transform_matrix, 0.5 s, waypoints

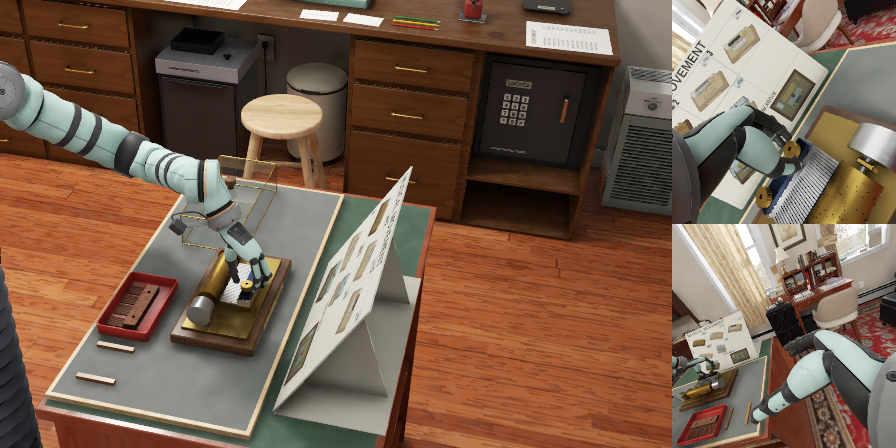R 411 -136 1079, -5 91 -41, 99 0 -10, 81, tips 13 -10 103, 18 89 104, 3 90 105. L 518 398 903, -1 0 -100, -99 -11 1, 27, tips 13 -19 104, 18 -59 105, 3 -59 105. Base. Camera 1328 -485 1894, -46 67 -58, 80 59 4
right matrix: 0.090 0.995 -0.046 0.411 0.415 0.005 0.910 -0.136 0.905 -0.101 -0.413 1.079; gripper: 0.081; thumb: 0.013 -0.010 0.103; index: 0.018 0.089 0.104; middle: 0.003 0.090 0.105
left matrix: 0.109 -0.994 -0.007 0.518 -0.994 -0.109 -0.004 0.398 0.003 0.007 -1.000 0.903; gripper: 0.027; thumb: 0.013 -0.019 0.104; index: 0.018 -0.059 0.105; middle: 0.003 -0.059 0.105
base: 0.000 0.000 0.000

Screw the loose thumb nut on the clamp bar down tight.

right matrix: 0.090 0.995 -0.046 0.411 0.414 0.005 0.910 -0.136 0.906 -0.101 -0.412 1.079
left matrix: 0.945 -0.326 0.002 0.520 -0.326 -0.945 0.000 0.399 0.002 0.000 -1.000 0.903; middle: 0.003 -0.058 0.105
